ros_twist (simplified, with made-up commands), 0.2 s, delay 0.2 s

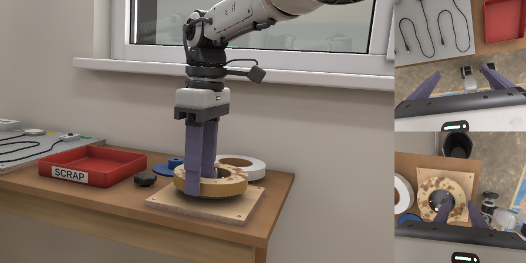R 413 -315 48, 0 0 -100, -100 4 0, 49. L 341 185 181, 0 0 -100, 0 -100 0, 128. Base. Camera -161 -528 253, 92 36 -18, 37 -93 6

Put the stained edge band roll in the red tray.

right_twist: {linear: {x: 0.000, y: 0.000, z: 0.000}, angular: {x: 0.00, y: 0.00, z: 0.00}}
right_gripper: {position: 0.009}
left_twist: {linear: {x: 0.000, y: 0.000, z: 0.000}, angular: {x: 0.00, y: 0.00, z: 0.00}}
left_gripper: {position: 0.128}
cmd_vel: {linear: {x: 0.000, y: 0.000}, angular: {z: 0.00}}
